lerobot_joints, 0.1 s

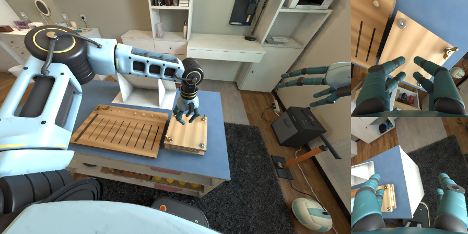R joints 101 68 -76 101 -85 77 -46, 554 -284 1091, 51 27 -82, -7 -93 -35, 112, tips 19 -66 131, 19 66 131, -19 66 131, -19 -66 131. L joints 114 26 -115 98 -69 75 9, 462 76 924, -1 1 -100, 56 -83 -1, 15, tips 19 16 131, 19 -16 131, -19 -16 131, -19 16 131. Torso joints 630. Base. Head 17 50. Camera 128 21 1331, 62 19 -76, 29 -96 0
{"right_j1.pos": 100.5, "right_j2.pos": 68.4, "right_j3.pos": -76.2, "right_j4.pos": 101.2, "right_j5.pos": -85.3, "right_j6.pos": 77.1, "right_j7.pos": -45.8, "right_grip.pos": 100, "right_thumb_x.pos": 18.6, "right_thumb_y.pos": -66.0, "right_thumb_z.pos": 130.9, "right_index_x.pos": 18.6, "right_index_y.pos": 65.7, "right_index_z.pos": 130.9, "right_middle_x.pos": -18.6, "right_middle_y.pos": 65.5, "right_middle_z.pos": 130.9, "right_ring_x.pos": -18.6, "right_ring_y.pos": -65.6, "right_ring_z.pos": 130.9, "left_j1.pos": 114.1, "left_j2.pos": 25.6, "left_j3.pos": -114.8, "left_j4.pos": 97.8, "left_j5.pos": -69.4, "left_j6.pos": 74.7, "left_j7.pos": 8.6, "left_grip.pos": 14, "left_thumb_x.pos": 18.8, "left_thumb_y.pos": 15.7, "left_thumb_z.pos": 131.0, "left_index_x.pos": 18.6, "left_index_y.pos": -15.9, "left_index_z.pos": 130.7, "left_middle_x.pos": -18.6, "left_middle_y.pos": -15.7, "left_middle_z.pos": 130.8, "left_ring_x.pos": -18.6, "left_ring_y.pos": 15.8, "left_ring_z.pos": 131.1, "t1.pos": 629.7, "forward.pos": 0.0, "left.pos": 0.0, "turn_left.pos": 0.0, "pan.pos": 16.9, "tilt.pos": 49.6}

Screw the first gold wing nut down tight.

{"right_j1.pos": 100.6, "right_j2.pos": 68.4, "right_j3.pos": -76.1, "right_j4.pos": 101.1, "right_j5.pos": -85.2, "right_j6.pos": 77.2, "right_j7.pos": -45.9, "right_grip.pos": 100, "right_thumb_x.pos": 18.6, "right_thumb_y.pos": -65.3, "right_thumb_z.pos": 131.4, "right_index_x.pos": 18.6, "right_index_y.pos": 65.5, "right_index_z.pos": 131.4, "right_middle_x.pos": -18.6, "right_middle_y.pos": 65.4, "right_middle_z.pos": 131.4, "right_ring_x.pos": -18.6, "right_ring_y.pos": -65.4, "right_ring_z.pos": 131.4, "left_j1.pos": 116.0, "left_j2.pos": 20.5, "left_j3.pos": -118.2, "left_j4.pos": 91.1, "left_j5.pos": -64.9, "left_j6.pos": 72.5, "left_j7.pos": 38.7, "left_grip.pos": 14, "left_thumb_x.pos": 18.8, "left_thumb_y.pos": 15.9, "left_thumb_z.pos": 131.0, "left_index_x.pos": 18.6, "left_index_y.pos": -16.5, "left_index_z.pos": 130.6, "left_middle_x.pos": -18.6, "left_middle_y.pos": -15.7, "left_middle_z.pos": 130.7, "left_ring_x.pos": -18.6, "left_ring_y.pos": 15.8, "left_ring_z.pos": 131.1, "t1.pos": 629.1, "forward.pos": 0.0, "left.pos": 0.0, "turn_left.pos": 0.0, "pan.pos": 16.9, "tilt.pos": 49.6}
